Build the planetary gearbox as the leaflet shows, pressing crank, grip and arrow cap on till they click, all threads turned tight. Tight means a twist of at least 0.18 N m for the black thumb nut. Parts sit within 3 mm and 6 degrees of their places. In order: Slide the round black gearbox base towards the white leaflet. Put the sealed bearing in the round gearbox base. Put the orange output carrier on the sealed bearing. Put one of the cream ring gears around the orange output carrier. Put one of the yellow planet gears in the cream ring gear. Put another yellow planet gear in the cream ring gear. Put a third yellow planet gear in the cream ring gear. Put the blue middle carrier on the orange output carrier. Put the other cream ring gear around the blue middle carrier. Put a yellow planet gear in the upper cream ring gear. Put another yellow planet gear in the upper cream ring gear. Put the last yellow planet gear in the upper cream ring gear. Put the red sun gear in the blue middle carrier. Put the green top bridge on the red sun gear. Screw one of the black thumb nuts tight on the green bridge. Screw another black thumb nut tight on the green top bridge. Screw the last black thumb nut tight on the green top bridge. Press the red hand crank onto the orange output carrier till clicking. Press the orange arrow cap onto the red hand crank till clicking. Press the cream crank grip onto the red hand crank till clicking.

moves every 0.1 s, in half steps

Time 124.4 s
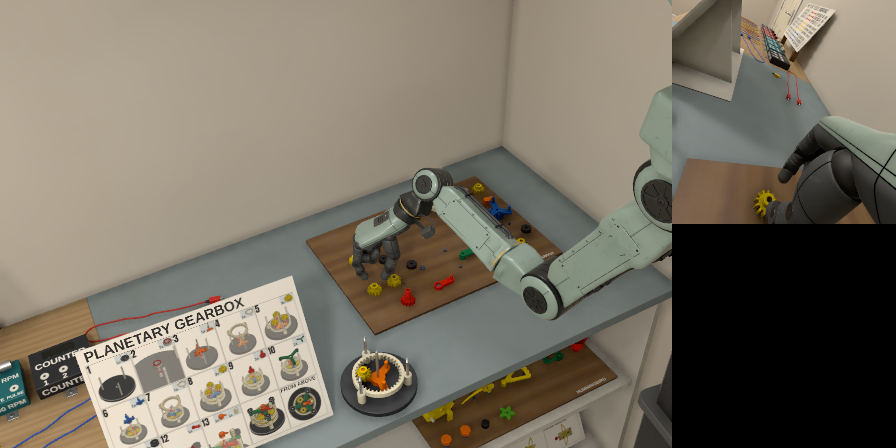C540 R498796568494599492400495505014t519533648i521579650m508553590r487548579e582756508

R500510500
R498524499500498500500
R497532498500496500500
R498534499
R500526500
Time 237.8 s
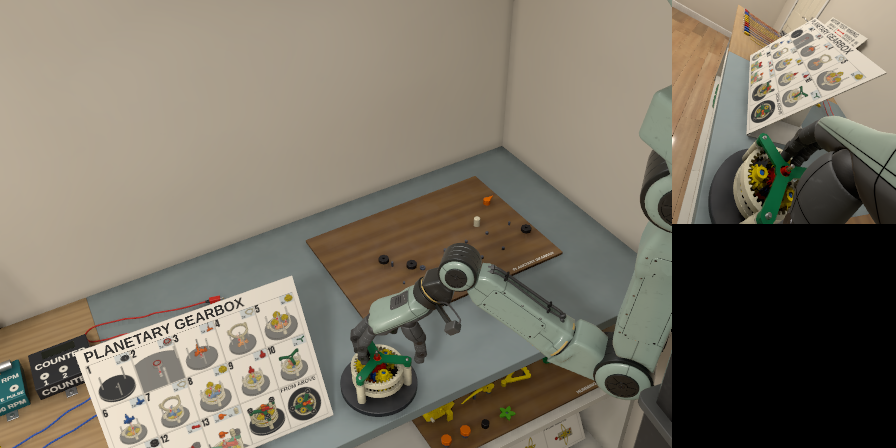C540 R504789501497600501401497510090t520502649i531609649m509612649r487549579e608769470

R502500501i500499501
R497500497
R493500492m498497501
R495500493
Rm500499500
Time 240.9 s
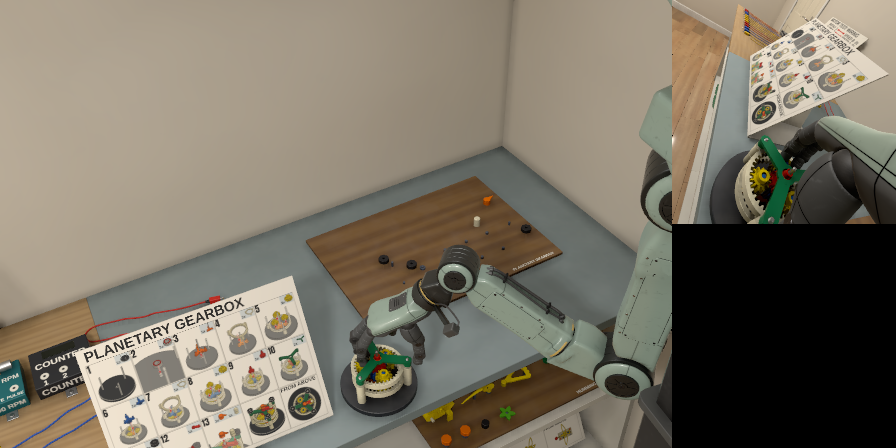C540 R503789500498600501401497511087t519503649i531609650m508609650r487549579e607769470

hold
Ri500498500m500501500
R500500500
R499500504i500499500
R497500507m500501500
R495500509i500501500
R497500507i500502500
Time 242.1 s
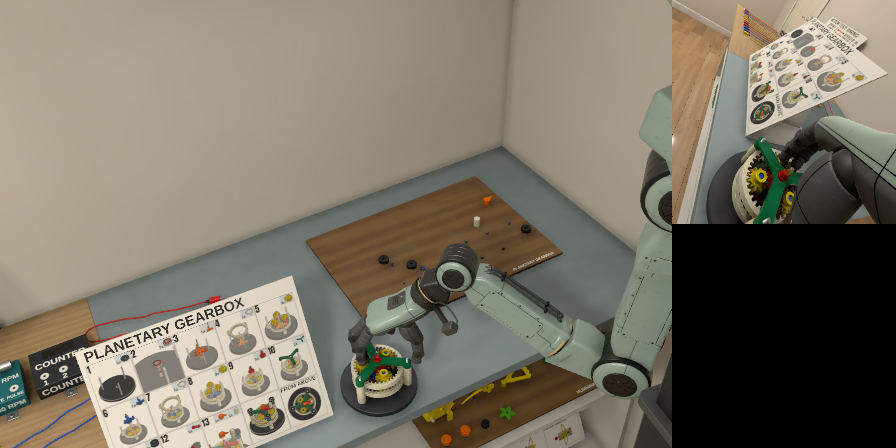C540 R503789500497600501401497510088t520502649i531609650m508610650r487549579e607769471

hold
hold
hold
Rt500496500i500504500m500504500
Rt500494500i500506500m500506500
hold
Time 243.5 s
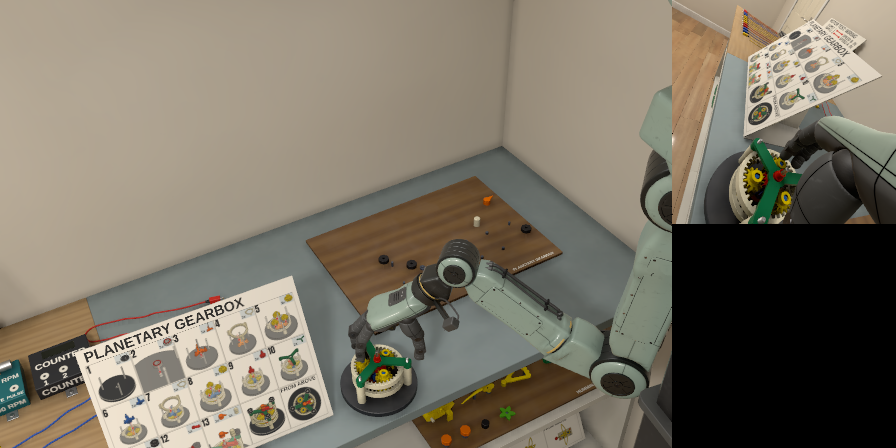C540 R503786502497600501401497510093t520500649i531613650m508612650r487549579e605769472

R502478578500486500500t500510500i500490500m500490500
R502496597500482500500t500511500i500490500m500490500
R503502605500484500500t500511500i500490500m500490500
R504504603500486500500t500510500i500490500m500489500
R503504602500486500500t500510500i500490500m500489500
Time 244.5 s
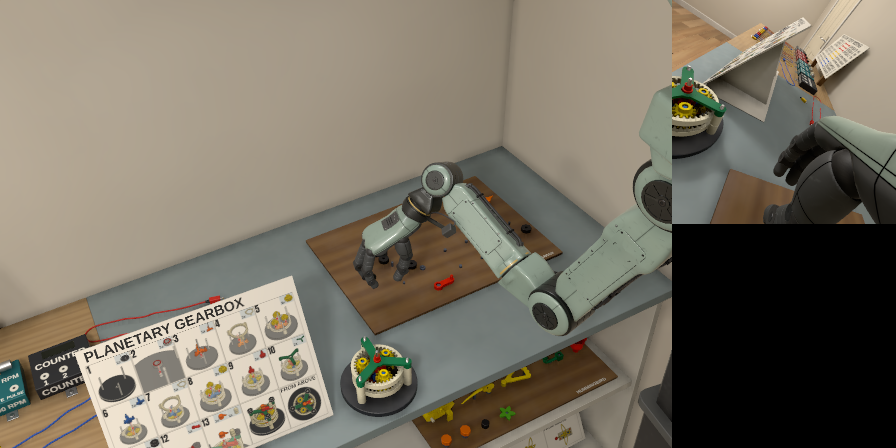C540 R504785556496600499402496481035t520529649i531583650m508583650r487549579e585759504

R501504601500486503500t500503499i500496499
R502504597502486501500t500501500i500500499
R503504589502488501500
R502508584502488501500
R502520571502490501500
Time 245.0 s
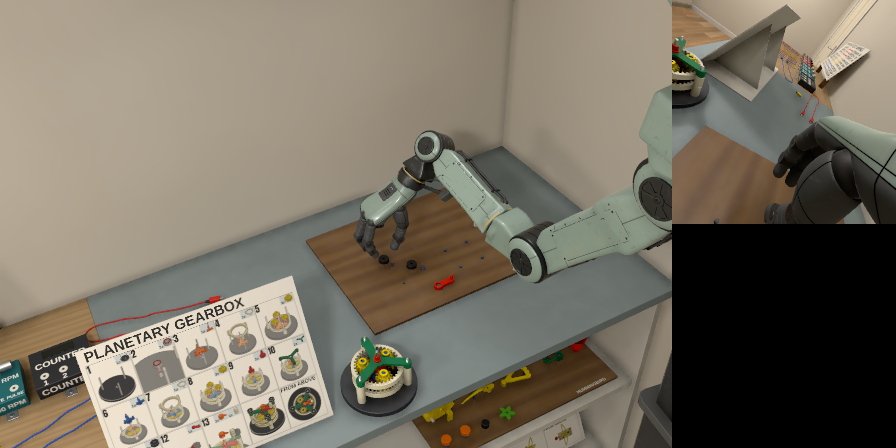C540 R505787582495600497405494468032t520530649i531581649m508581650r487549579e578745525

R502532558502492501500t500501500
R501542544
R500550526503498500500
R500546510
R502524501
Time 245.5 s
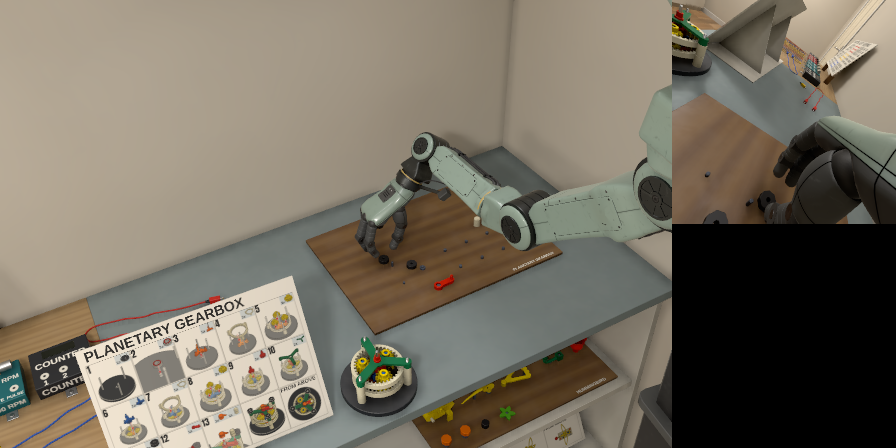C540 R505798593495600498407494464031t520531649i531582649m508581650r487549579e576735535

R500506500
hold
hold
R501512498500498500500
R501526498498496499500
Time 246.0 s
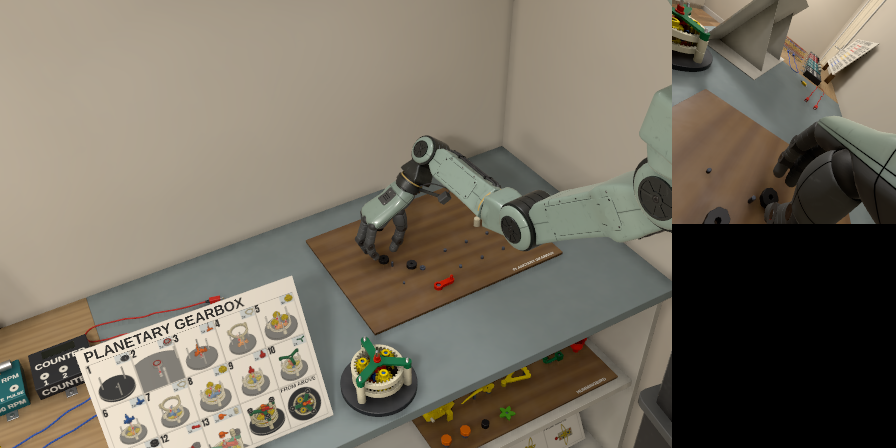C540 R505800593495600498407495464031t520531649i531582649m508581650r487549579e576735535

R500530500
R500526500
R501516498
hold
hold
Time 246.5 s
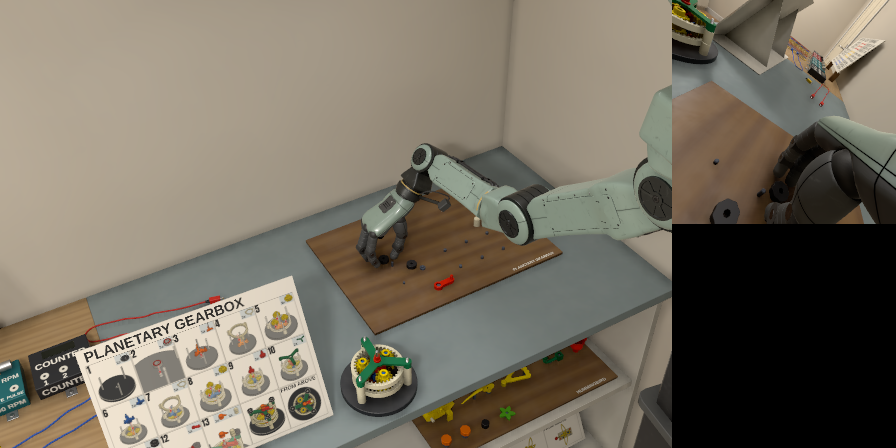C540 R505805593495600498407495463031t519531649i531582649m508581650r487549579e575733536

Rt500502500m500498500
Rt500505500i500497501m500495500
Rm500495500
Rt500505500i500495500m500495500
Rt500505500i500493500m500495500
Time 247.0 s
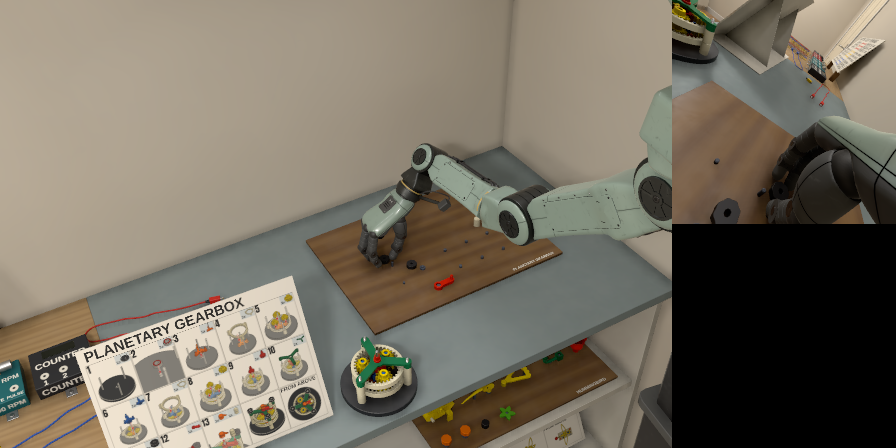C540 R505805593496600498407495463022t519535649i531577650m508575650r487549579e575733536

Rt500505500i500494500m500495500
Rt500501500i500494500m500500499
Rt500500499i500493499m500501499
Rt500506498i499498499m500497499
Rt501511498i499497499m500494499r500500498
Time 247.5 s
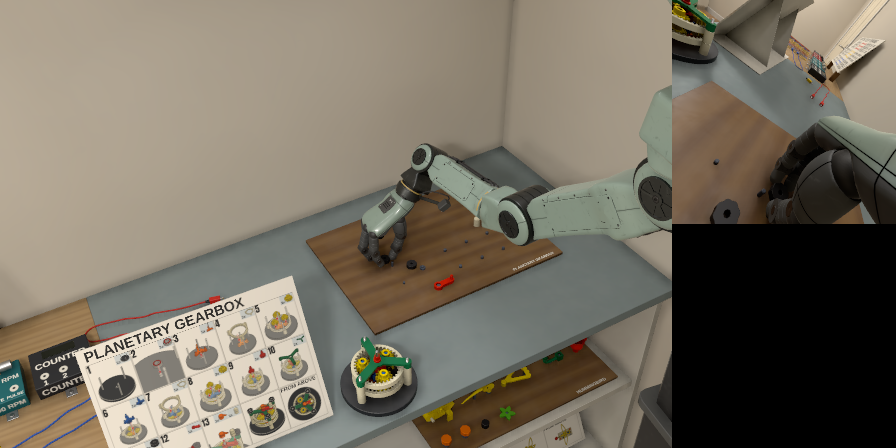C540 R505805593496600498407495463018t519536649i531572650m508574650r487549579e575733536

Rt501512498r500500496
Ri499496499
Rr500500497
Rr500500497
hold
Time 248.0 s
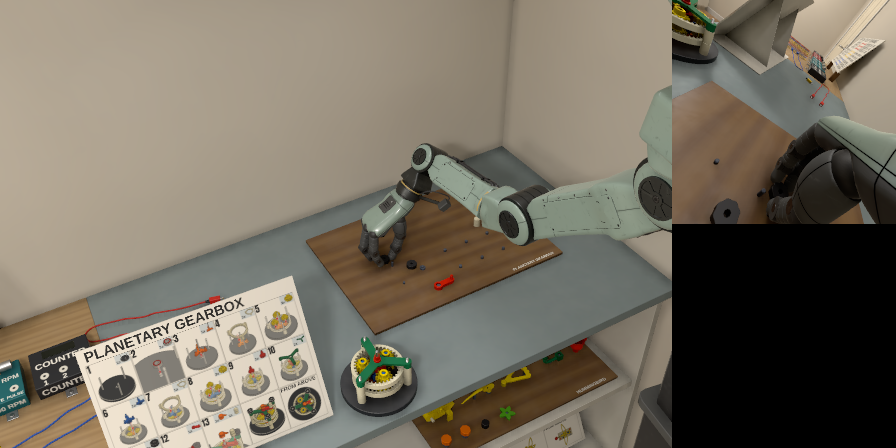C540 R505805593495600498407495463017t519537649i531572651m508574650r487549574e575733536

R498498499r500501497
R498472499
R498444493r500501497
R496438476
R494444459500502500500r500501497
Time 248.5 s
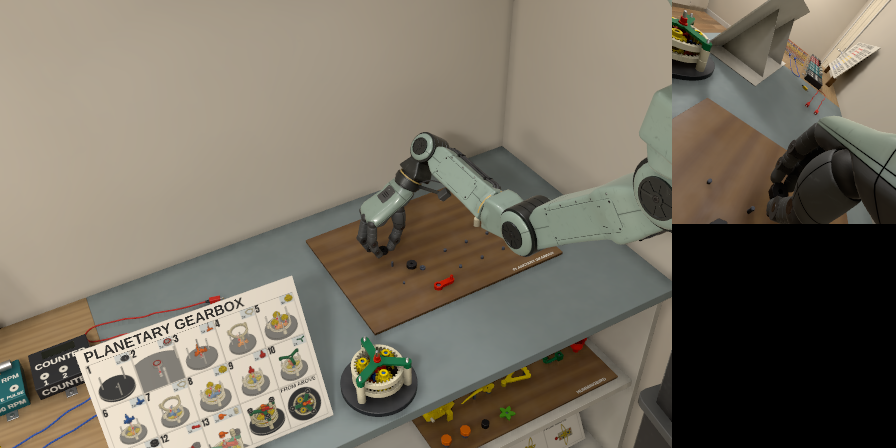C540 R504794589495600498407495463017t519537649i531572651m508574650r487550570e576737533

R490454446498504499500
R485468426498506499500
R483482412497506500500
R483486402497506500500
R482486401497508497500
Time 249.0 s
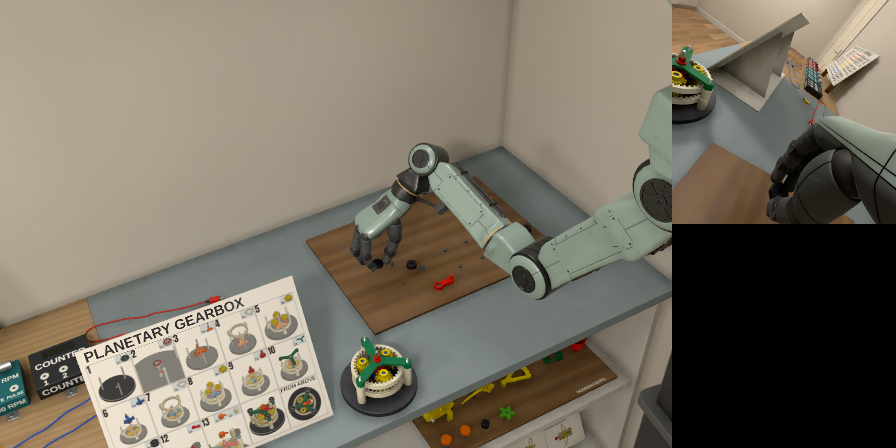C540 R500787567496600498405495469017t519537649i531572651m508574650r487551568e579750517

R483488402497508497500
R482490404497506500500m500494497r500501499
R482490404497506500500
R481488403497506500500
R482486404497506500500
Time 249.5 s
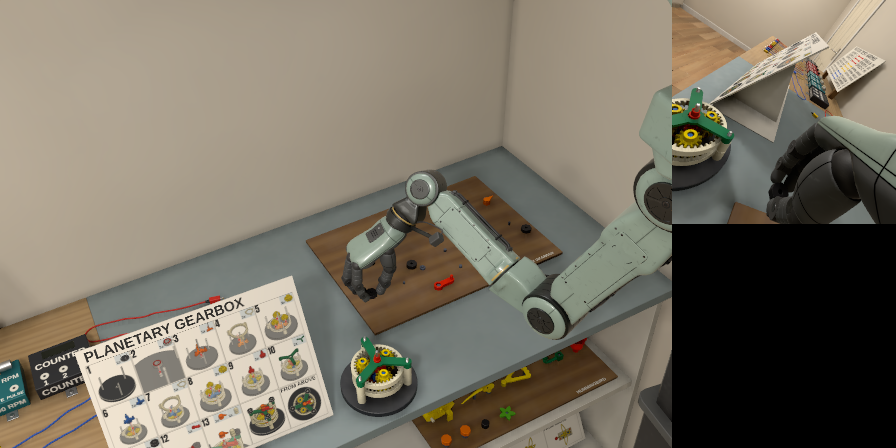C540 R496784540496600497403495475017t519537649i531572651m508573650r487552567e582759499

R482488404496508499500
R482490404496508499500
R483492409498508499500
R486504428
R490512448
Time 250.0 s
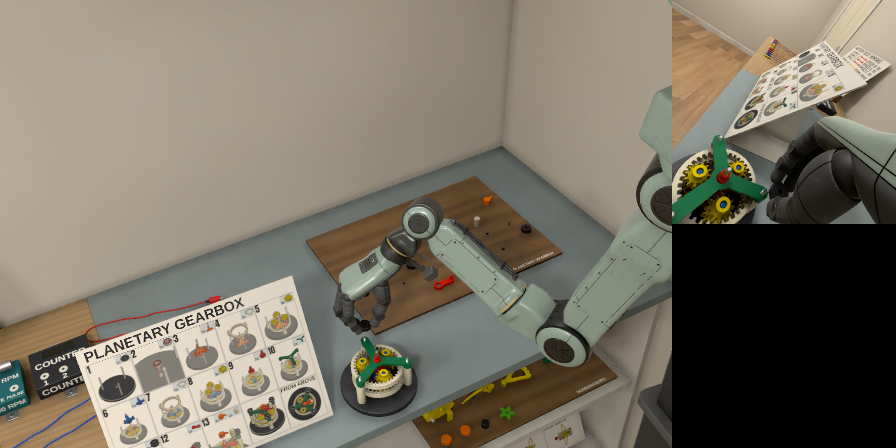C540 R491782516497600496402496482017t519537649i531572651m508573650r487552567e586764487

R496508476
R499502494
R500500500497500500500
hold
hold
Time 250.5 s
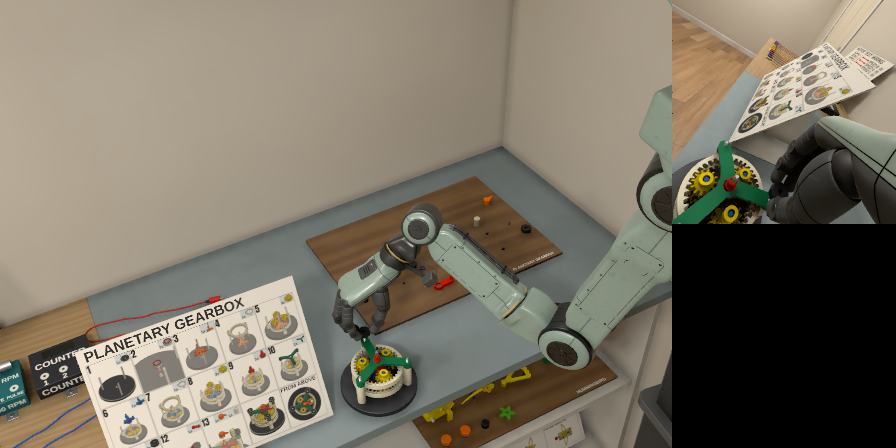C540 R491783514497600495402496482017t519537649i531572651m508573650r487552567e587764485

R502502501498500499500
R500502503496500499500
R499504502
R500506500
R501508498
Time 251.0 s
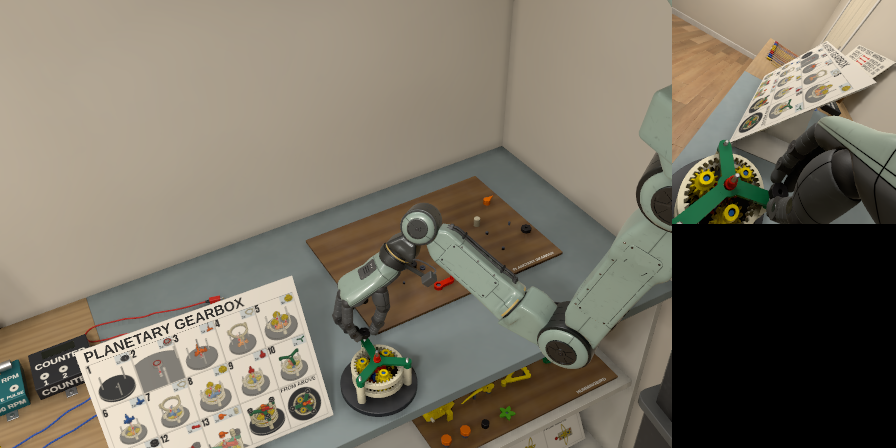C540 R491784515497600493402496482017t519537649i531572651m508573650r487552567e586764486

R501510498
R500508500
R500506500
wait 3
Rt501506499i500498499m500497499
Rt500501500i500499500m500499500
Rt500499500i500501500m500501500
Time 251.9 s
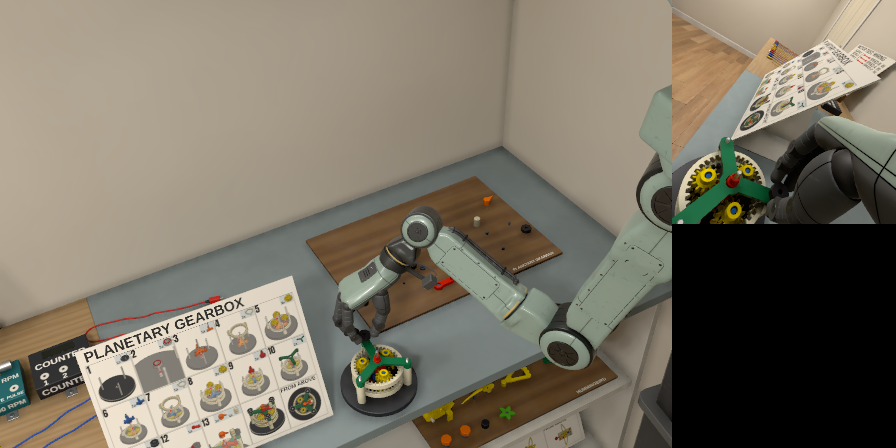C540 R491786514497600493402496482020t519535650i531573651m508575650r487552567e587764485

hold
Rt500499500i500501500m500501500
Ri500502500m500501500
Rt500496500i500504500m500504500
Rt500495499i500508499m500508499r500498505
Rt500497499i500506500m500506500r500497508
Ri500503500m500502500r500498509
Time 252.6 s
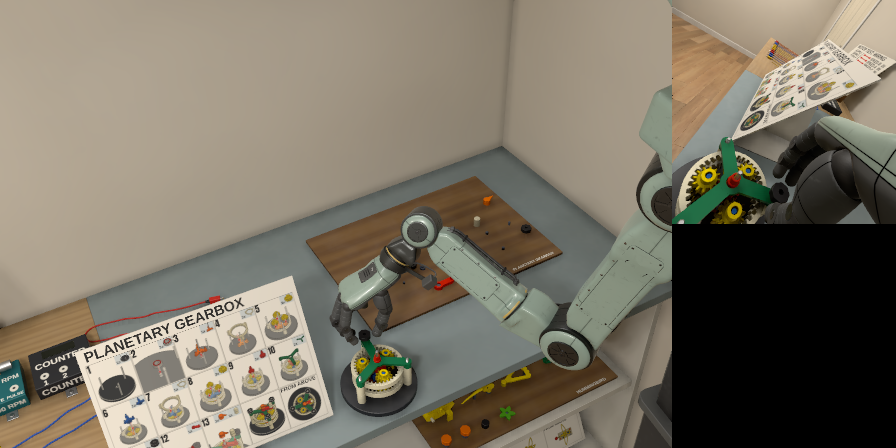C540 R491786514497600493402496482032t519531649i531581650m509582650r487549573e587764485

R497498495503500500500r500499507
R488494480509500502500
R481492472512500502500m500499500r500500502
R478494477t501501500r500500501
R472498487502498501500t501504500r500500501
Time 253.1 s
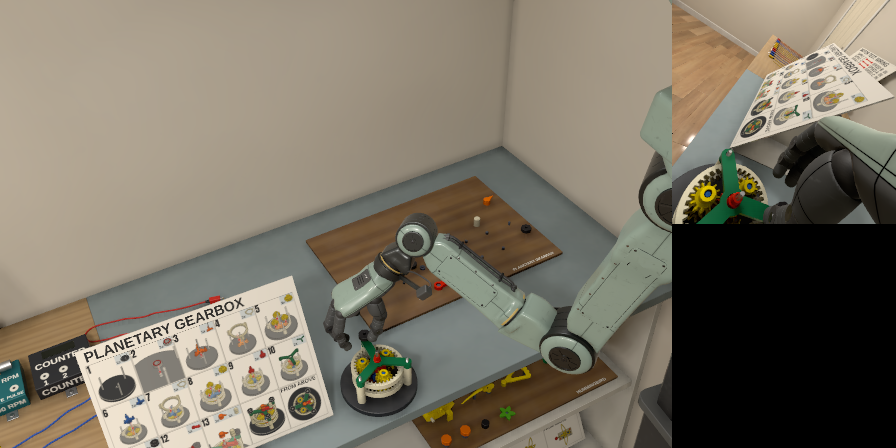C540 R487785509497600499402497481034t520528649i531581650m508581650r487549579e586765483

R471500497t500505499
R473500504t499507499
R476502511t496507499
R482502519500498500500
R490502525t493502499
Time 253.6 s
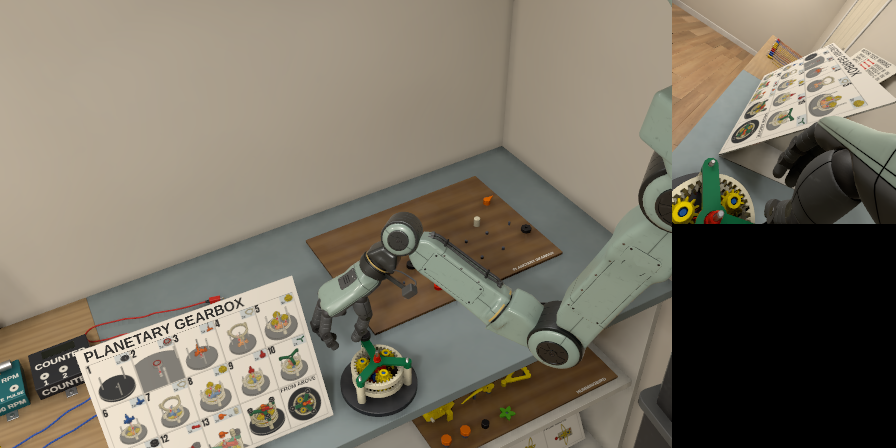C540 R481785511497600499402497480027t520535648i531581650m508581650r487549580e581763485

R499502527499498502500
R506500525t497498500
R515500520502498501500t498496501
R523500513t498494501
R525502507t500494501
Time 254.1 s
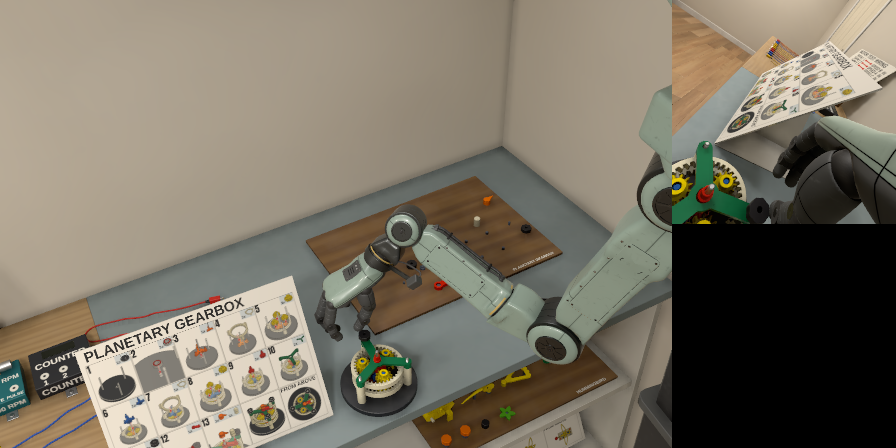C540 R484785517496600499402496479026t516536648i531581650m508581650r487549580e582762487

R524502499t502493501
R523502488498498499500
R519502479t504493502
R512502476500498500500t506495502
R504504473t507498501
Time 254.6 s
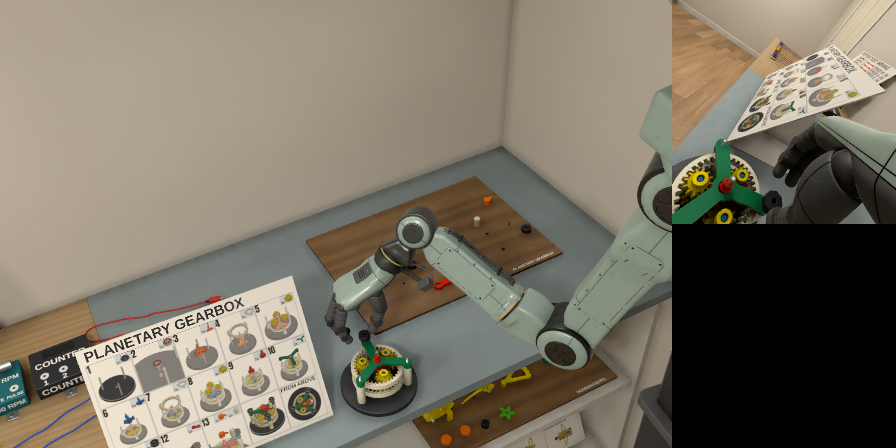C540 R489785514496600499403496477036t516526650i531581650m508581650r487549580e585764485

R494504472t507501500
R486502476498498499500t506504500
R480500484t504507499
R475500493t501508499
R476500501t499506499
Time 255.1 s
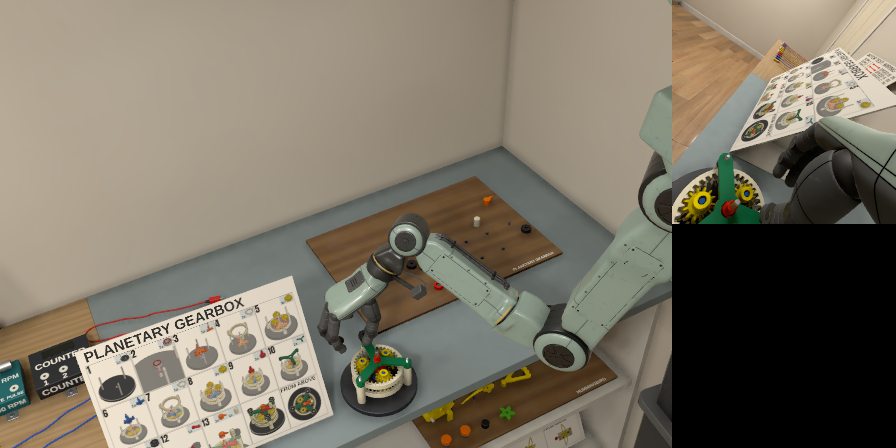C540 R484785509497600498403497477033t525529649i531581650m508581650r487549580e584764484

R477498510t497506499
R481500518502498501500t495505499
R488500524t493503499
R497500526500498500500t492500499
R506502525t495498500
